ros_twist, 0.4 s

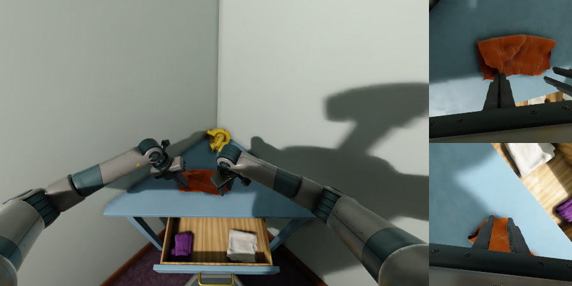R 514 -47 842, 3 1 -100, -61 80 -1, 31. L 540 134 858, 3 -34 -94, 8 -94 34, 2. Base. Head 0 49. Camera 134 1 1597, 66 0 -75, 0 -100 0

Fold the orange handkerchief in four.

right_twist: {linear: {x: 0.005, y: 0.018, z: -0.007}, angular: {x: 0.06, y: 0.06, z: -0.71}}
right_gripper: {position: 0.035}
left_twist: {linear: {x: 0.000, y: 0.000, z: 0.000}, angular: {x: 0.00, y: 0.00, z: 0.00}}
left_gripper: {position: 0.001}
cmd_vel: {linear: {x: 0.000, y: 0.000}, angular: {z: 0.000}}
head: {pan: 0.00, tilt: 0.00}
